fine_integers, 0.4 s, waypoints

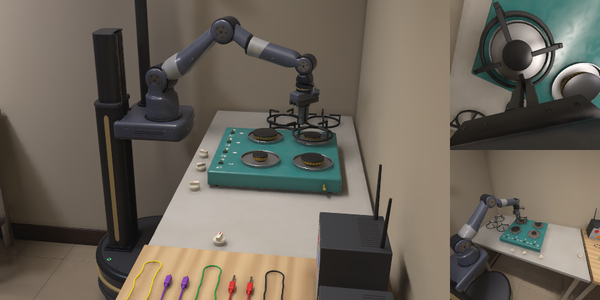R 659 -150 966, 0 0 -100, -70 -71 0, 8. Base. Camera 660 -2109 1650, -14 91 -38, 99 15 0
65853,-15048,96589,-29069,11861,-39,769,0,0,0

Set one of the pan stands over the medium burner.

65826,-15063,94376,-29083,11873,-108,0,-2,6,0
